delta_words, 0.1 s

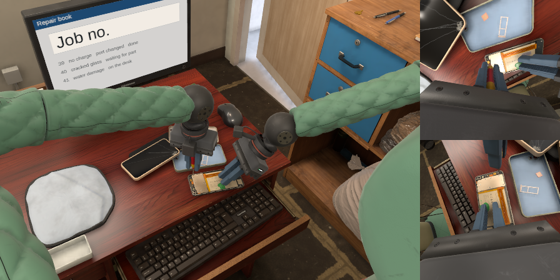R 72 803 649, -65 74 -18, -26 0 96, 13. L -15 763 659, -1 100 -2, 96 0 -29, 13. Base. Camera 824, 3 71 70, 100 -4 0

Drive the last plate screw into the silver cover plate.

R down 6 tipright 1 L down 1 ccw 17 close 13 B500500500
